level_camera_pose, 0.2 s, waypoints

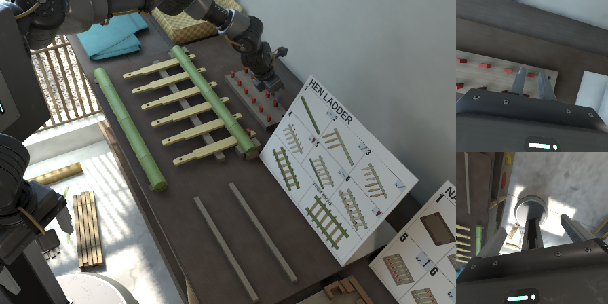R -295 669 388, 0 100 0, -48 0 -88, 110. L 162 1012 1173, 37 91 19, 46 0 -89, 26. Base. Camera 1092, 0 74 67, 100 0 0
R426667347500600500452500412110 L540753543537591519546500411026 B500500500

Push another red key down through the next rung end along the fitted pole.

L540757543
